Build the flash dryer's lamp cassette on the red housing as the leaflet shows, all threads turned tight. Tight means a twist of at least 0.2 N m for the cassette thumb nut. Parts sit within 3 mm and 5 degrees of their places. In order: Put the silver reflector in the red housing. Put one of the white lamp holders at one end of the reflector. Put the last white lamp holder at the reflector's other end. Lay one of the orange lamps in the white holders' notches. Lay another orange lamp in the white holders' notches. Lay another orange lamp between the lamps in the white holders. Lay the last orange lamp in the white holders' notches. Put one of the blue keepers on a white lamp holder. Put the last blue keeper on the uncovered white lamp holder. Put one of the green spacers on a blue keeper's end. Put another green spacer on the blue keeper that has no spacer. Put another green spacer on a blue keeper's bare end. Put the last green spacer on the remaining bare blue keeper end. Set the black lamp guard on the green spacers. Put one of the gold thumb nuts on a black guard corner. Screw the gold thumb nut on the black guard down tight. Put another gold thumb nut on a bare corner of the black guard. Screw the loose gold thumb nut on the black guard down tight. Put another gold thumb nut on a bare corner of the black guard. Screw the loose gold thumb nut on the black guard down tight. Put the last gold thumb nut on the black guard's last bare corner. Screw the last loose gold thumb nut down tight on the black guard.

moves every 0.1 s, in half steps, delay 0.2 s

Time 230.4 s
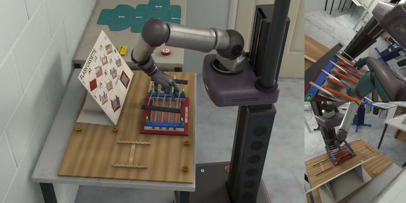C539 R517806631500600500598500482063t515508624i524586625m506586625r490543556l478542551e505692574

R503506495498494501500
hold
hold
hold
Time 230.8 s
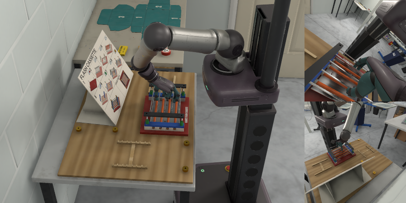C539 R517810626500600500599500490063t515508624i524586625m506586625r490543556l478542551e507693570

Rt500520498
hold
hold
R501498504
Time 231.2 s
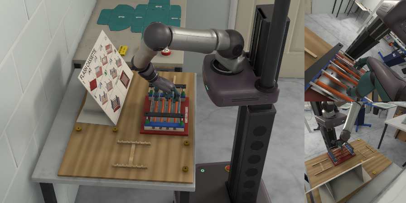C539 R517810626500600500600500490063t515508624i524586625m506586625r490543556l478542551e507693570

hold
hold
hold
hold
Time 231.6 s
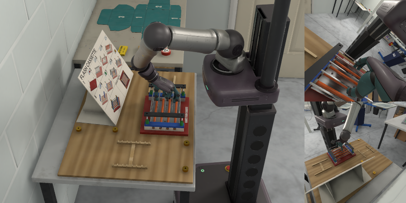C539 R517810627500600500600500490063t515508624i524586625m506586625r490543556l478542551e507693570

R502500501501500502500
R502502499
R502506499
R502508499
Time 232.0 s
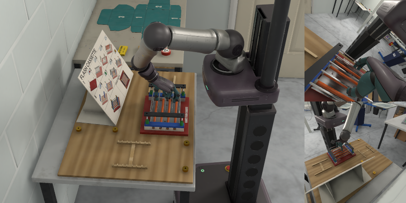C539 R517810627500600500600500490063t515508624i524586625m506586625r490543556l478542551e507693570

R502512499
R502510501
R501508502
R501504502
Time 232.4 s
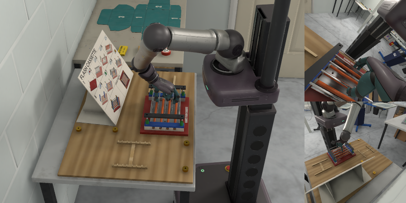C539 R517812626500600500600500490063t515508624i524586625m506586625r490543556l478542551e506694570

R501502502
hold
hold
hold
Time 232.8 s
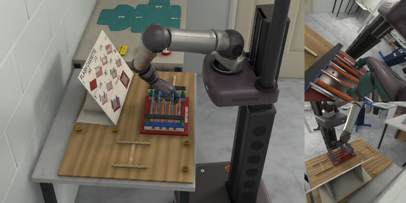C539 R517813626500600500600500490063t515508624i524586625m506586625r490543556l478542551e506695570

R502498499
hold
R502502499
R502506499
R502512501
R501512502
R501514502
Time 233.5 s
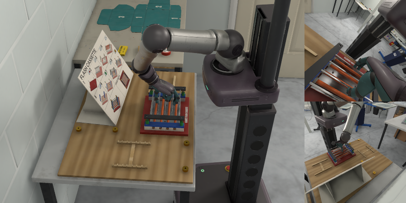C539 R517813626499600500600501490063t515508624i524586625m506586625r490543556l478542551e506696570

R502512501t499519498m501490499
R502512501
R502510501
hold
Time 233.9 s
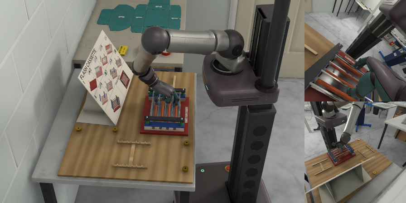C539 R517816626500600500600500490063t515508624i524586625m506586625r490543556l478542551e505698570

hold
hold
R502502501t501517499i499491500
Rt500508500i499496500m500496500
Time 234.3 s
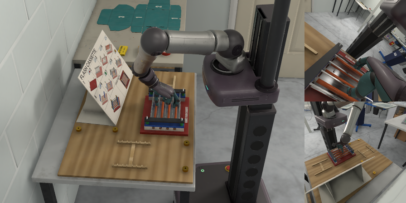C539 R517817626500600500600500490063t514508624i524586625m507586626r490543556l478542551e504699571

Rt500499500i500501500m500501500
Rt500498500i500503500m500503500
Rt500496500i500505500m500505500
Rt500495500i500505500m500505500r500498502l500499501
Ri500503500m500503500r500498506l501498505
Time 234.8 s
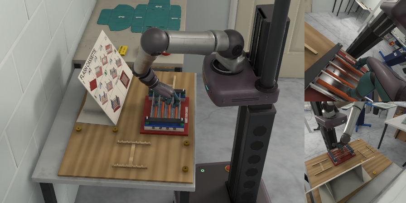C539 R517818626499600500600501490067t514506624i524588625m507588626r490543556l478542551e504699571

R501498502m499501500r500500505l500499504
Rt501500500r500499503l500499503
R501486502r500500502l500500502
R502468499
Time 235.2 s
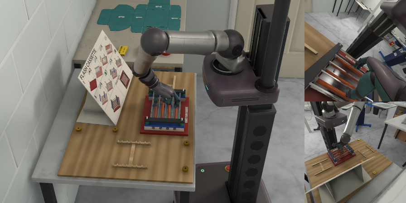C539 R517818626500600500600500490076t514502624i524592625m507592626r490541561l478540555e504699571

R512456476500496500500r500500502l501500502
R526452445500492500500r500500502
R542464412500486500500r500500502l500500502
R552480388500482500500r500500502l500500502
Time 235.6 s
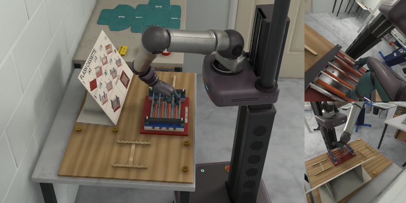C539 R517814625499600500600501491076t515502624i524592625m506592626r490541563l478540557e506696569

R555494377500482500500
R556504374500482500500
R557512376499482498500
R558520378499482498500
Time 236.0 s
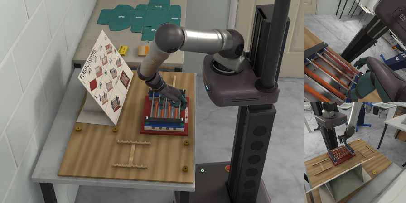C539 R524809608499600500600501500076t515502624i524592625m506592626r490541565l478539559e518688557

R554530387499484498500
R546538402498486501500
R534544428498488501500
R523544454
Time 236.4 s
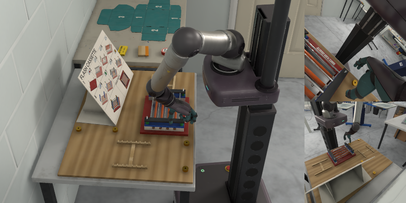C539 R533812588500600501600500510076t515502624i524592625m506592626r490541566l479540559e532685545

R513534478499494498500
hold
hold
R502500501498500501500
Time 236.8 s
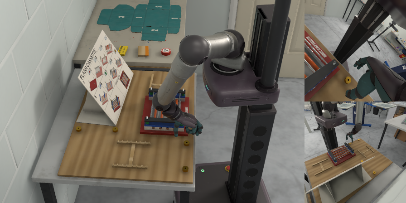C539 R538820578500600500599500515076t515502624i524592625m506592626r490541566l478540559e536690540

hold
hold
R501506502t500508500i500492500m500492500
R500510500t500512500i500488500m500488500
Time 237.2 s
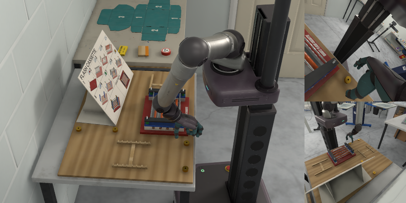C539 R538820577500600500599500516076t515502624i524592625m506592626r490541566l479540559e536690539

R502514499501500502500t500511500i500488500m500488500
R502516499t500510500i500488500m500488500
R502516501t500509500i500495500m500494500
R502514501498500501500t500502500i500495500m500494500
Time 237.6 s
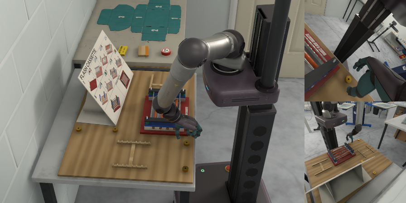C539 R538822577500600500599500516054t515512625i524581625m506581626r490541566l479540559e535692539

R502512501t500503500i500497500
R502512501t500501500i500498500m500498500
R502512501t500508498i499495499m500496498r500500499l500500499
R501510502t500503499i500498499m500499499r500499500l500499500
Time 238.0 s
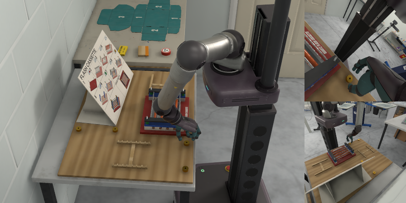C539 R538824577500600500599501516040t515518625i524573626m506573626r490541566l479540559e534694539

R501510502t499500500i500501500m500501500
R500510500t500498501i500502501r500500501
R502512499
R502516501
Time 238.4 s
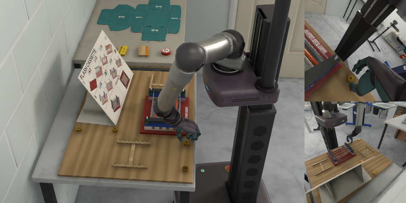C539 R538826577500600499599500516034t515523624i524571625m506571625r490540565l478539559e533696539

R502522501
R502526501
R501520502
hold
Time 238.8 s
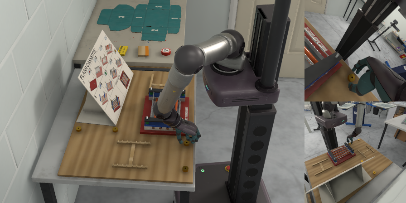C539 R538829577500600499599501516036t515522624i524572626m506572625r490540566l478539559e532698538

hold
hold
R502500501
hold
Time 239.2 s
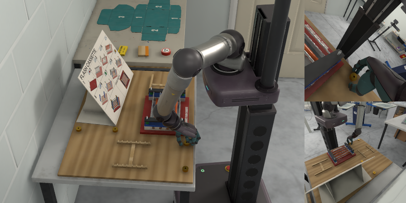C539 R538832577500600499599501516036t515522624i523572626m506572625r490540566l478539559e531700538

Rt500505500i500494500m500495500
hold
Rt500505500i500493500m500495500
Rt500504500i500493500m500495500
Rt500504500i500494500m500495500
Rt500499500i500498499m500495500
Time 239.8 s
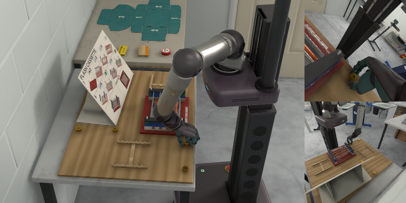C539 R538832577500600499599501516025t515527624i524565626m506567625r490540566l478539559e531701538

Ri500499499m500495500
Rm500495500
Rt500504500i500498500m500500499
Rt500510498i499496499m500499499r500500499l501501499
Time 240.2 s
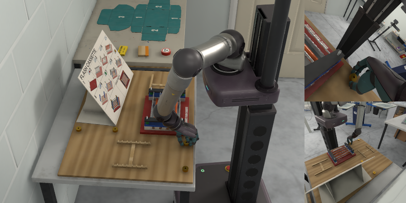C539 R538832577500600499599501516022t515526625i524563625m506561626r490540566l478539559e531701538

Rm500499499r500500497l501501497
Rt501509498i499495499m500497499
Rt501509498i499494498m500496498r500500497l501500497
Rr500500497
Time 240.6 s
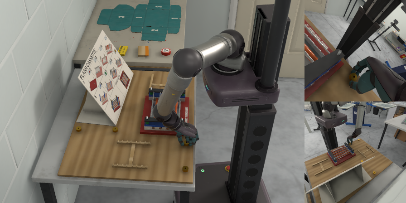C539 R538832577500600499599501516019t515528624i524563626m506562625r490540564l479539557e531701538

R501490502l500500498
R501474502r499500497l500500498
R500452506500496500500t501510498l500500498
R500432515500486500500t501510497r500501497l500501498
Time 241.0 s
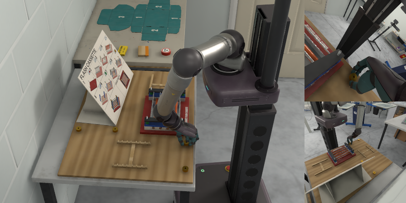C539 R538831577500600499599501516019t515528624i523562625m506561625r491540561l479540555e531700538

R497422528500476500500l500501498
R493424541500468500500t501511497r500501498
R490430555500462500500t501512497i499493498m500496499r500501498l500501499
R488436568502458499500m500495498l500501499
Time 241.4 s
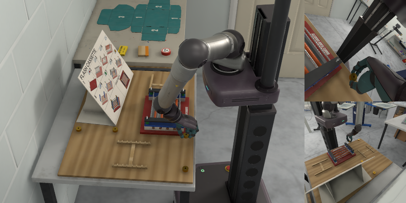C539 R537820579500600499597501525018t515528624i524562625m506561625r490541558l479540552e536692539

R487442572502456499500r499501499
R486452570502454499500r499502499
R490470561502460499500
R492490548502468499500
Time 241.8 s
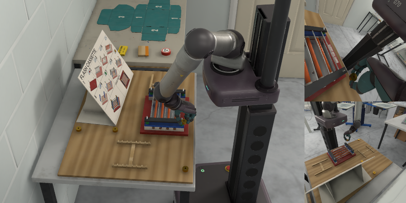C539 R535810590500600499588500547018t515529624i524562625m506561625r490542556l478541551e541683540

R495502535500478500500
hold
R501502510501494502500
hold
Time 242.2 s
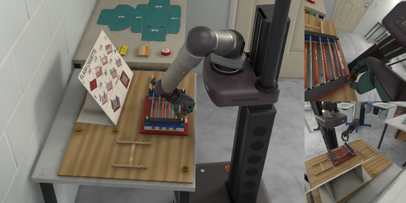C539 R534808597500600500578500562018t515529624i524562625m506561625r490543556l478542551e542682541

hold
hold
hold
R502500499501500502500
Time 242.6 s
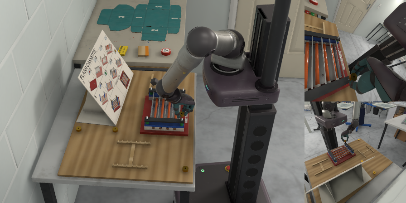C539 R533808598500600500577500563018t515529624i524562625m506561625r490543556l478542551e542682541

R503500497503500503500
R504504499
R504508499
R502512501
R502514501
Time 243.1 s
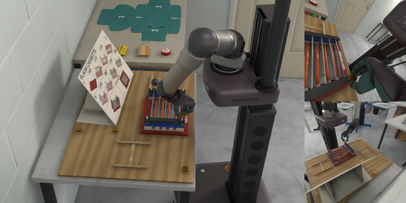C539 R534809598498600501577500563018t515529624i524562625m506561625r490543556l478542551e543682540

R501514502
R501514502
R501514502
R501512502
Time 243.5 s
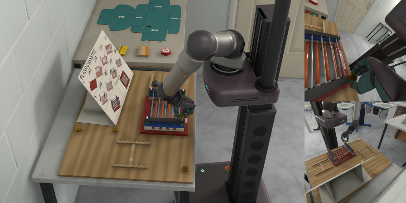C539 R534811597498600501577500563018t515529624i524562625m506561625r490543556l478542551e542684539

R501510502
hold
hold
hold
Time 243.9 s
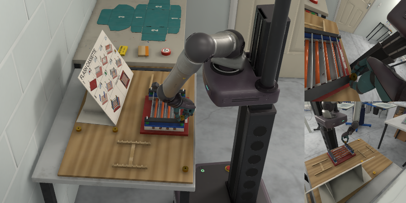C539 R534813597498600501577500563018t515529624i524562625m506561625r490543556l478542551e541686539

hold
Rt501506499i500496499m500498500
Rt501500500i500499500m500499500
Rt500498500i500502500m500502500
R501500502t500496500i500504500m500504500
Rt500493500i500509500m500510500r500499502l500499501
Rt500495500m500510500r501496503l501497503
Rm500506500r500499505l501498505
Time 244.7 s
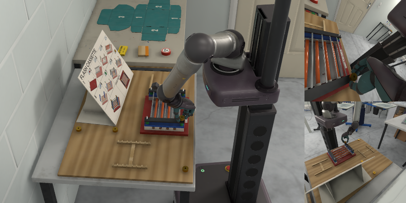C539 R534813597498600501577501563025t515526624i524566626m506564625r490543556l478542551e540687539

Ri500501500r500499503l500499503
R501498512498500499500r500501505l500500502
R500496529497500497500l500501503
R504494543
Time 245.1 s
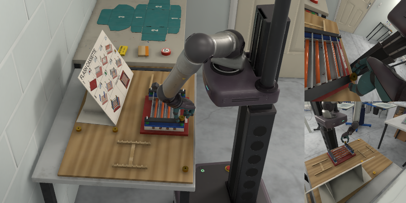C539 R534813597498600501577500563036t515522624i524572626m506572625r490541561l478539555e540687539

R514496544r500500502l500500502
R526498534l500500501
R534500519t500502500r500499501
R537498506t499503500r500499501l501500501
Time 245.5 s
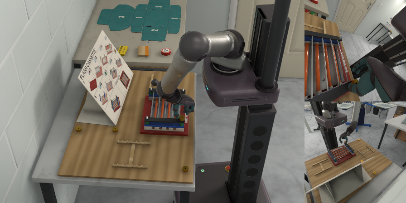C539 R534813603500600500577500563038t515519625i524572626m506572625r490541565l478540558e536687541

R536498496
R532500487t494506499
R525500478t490507499
R517500472t489505499
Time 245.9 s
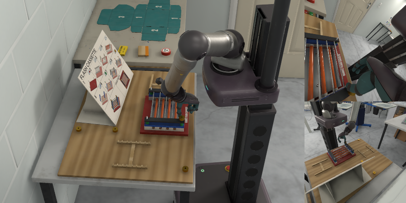C539 R539813605499600500578500563039t525518625i524572626m506572625r490540566l479539559e536686542

R504500468t486499500
R488502472t487494500
R478502479t490491501
R472502489t495490501
